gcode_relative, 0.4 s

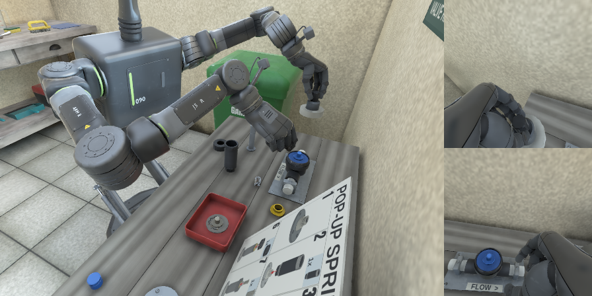R 543 83 141, 3 40 -92, 100 -5 1, 23, tips 15 20 125, 15 73 125, 6 43 73, -10 40 65, -22 40 58. L 524 327 196, 34 -20 -92, -50 -87 0, 18, tips 15 -29 124, 21 -61 126, 3 -61 125, -12 -55 122, -28 -56 109. Base. Camera 769 -434 511, -52 63 -58, 76 65 2

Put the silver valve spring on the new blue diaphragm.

T1 G91 G1 X-19.7 Y-35.4 Z-62.7 A1.1 B-0.1 C-1.2 S23.4
T1 M100 (middle) -0.1 -0.1 1.3
T1 M100 (little) 0.7 -0.4 0.9
T2 G91 G1 X-0.2 Y-0.3 Z0.2 A0.0 B0.0 C0.0 S3.1
T2 M100 (thumb) -1.1 0.8 -0.1
